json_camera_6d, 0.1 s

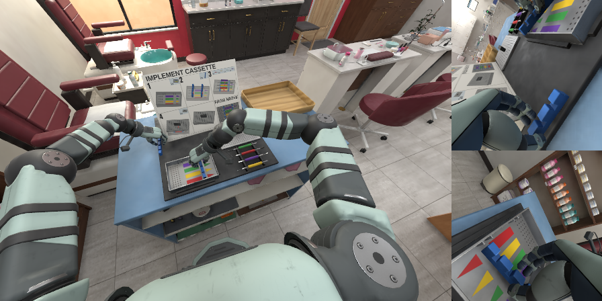R -106 53 632, -6 40 91, -94 28 -19, 21, tips 13 23 105, 20 56 105, 5 56 105, -8 34 55. L -318 -36 723, -6 44 89, -95 24 -18, 22, tips 13 -22 105, 20 -56 105, 6 -57 105, -8 -34 55. Base. Camera 594, 0 -59 -81
{"right": {"position": [-0.106, 0.053, 0.632], "rotation": [0.330, 0.873, -0.359, -0.942, 0.279, -0.187], "gripper": 0.021, "thumb": [0.013, 0.023, 0.105], "index": [0.020, 0.056, 0.105], "middle": [0.005, 0.056, 0.105], "ring": [-0.008, 0.034, 0.055]}, "left": {"position": [-0.318, -0.036, 0.723], "rotation": [0.299, 0.863, -0.407, -0.953, 0.243, -0.183], "gripper": 0.022, "thumb": [0.013, -0.022, 0.105], "index": [0.020, -0.056, 0.105], "middle": [0.006, -0.057, 0.105], "ring": [-0.008, -0.034, 0.055]}, "base": [0.000, 0.000, 0.000]}

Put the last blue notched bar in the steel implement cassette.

{"right": {"position": [-0.107, 0.055, 0.638], "rotation": [0.329, 0.873, -0.359, -0.942, 0.279, -0.187], "gripper": 0.021, "thumb": [0.013, 0.022, 0.105], "index": [0.020, 0.056, 0.105], "middle": [0.005, 0.056, 0.105], "ring": [-0.008, 0.034, 0.055]}, "left": {"position": [-0.318, -0.036, 0.722], "rotation": [0.298, 0.864, -0.407, -0.953, 0.244, -0.180], "gripper": 0.022, "thumb": [0.013, -0.022, 0.105], "index": [0.020, -0.056, 0.105], "middle": [0.006, -0.057, 0.105], "ring": [-0.008, -0.034, 0.055]}, "base": [0.000, 0.000, 0.000]}
